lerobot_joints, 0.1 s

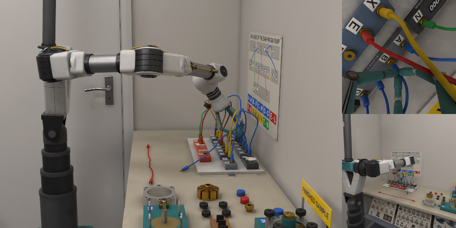R joints 100 27 -108 71 -105 51 -136, 797 -80 86, 56 7 -82, 81 14 57, 2, tips 0 -9 198, 7 2 199, -6 1 200. Torso joints 312. Base. Camera 350 -1933 583, 8 97 -21, 100 -8 0
{"j1.pos": 99.8, "j2.pos": 27.0, "j3.pos": -107.7, "j4.pos": 71.2, "j5.pos": -105.1, "j6.pos": 51.0, "j7.pos": -135.7, "grip.pos": 1, "thumb_x.pos": 0.0, "thumb_y.pos": -8.8, "thumb_z.pos": 198.1, "index_x.pos": 7.2, "index_y.pos": 2.0, "index_z.pos": 199.3, "middle_x.pos": -6.1, "middle_y.pos": 1.5, "middle_z.pos": 199.5, "t1.pos": 311.7, "forward.pos": 0.0, "left.pos": 0.0, "turn_left.pos": 0.0}

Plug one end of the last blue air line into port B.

{"j1.pos": 99.3, "j2.pos": 26.8, "j3.pos": -107.9, "j4.pos": 71.0, "j5.pos": -105.5, "j6.pos": 50.6, "j7.pos": -135.5, "grip.pos": 0, "thumb_x.pos": 0.0, "thumb_y.pos": -5.5, "thumb_z.pos": 197.1, "index_x.pos": -3.1, "index_y.pos": -1.8, "index_z.pos": 195.5, "middle_x.pos": 4.3, "middle_y.pos": -2.8, "middle_z.pos": 195.5, "t1.pos": 311.7, "forward.pos": 0.0, "left.pos": 0.0, "turn_left.pos": 0.0}
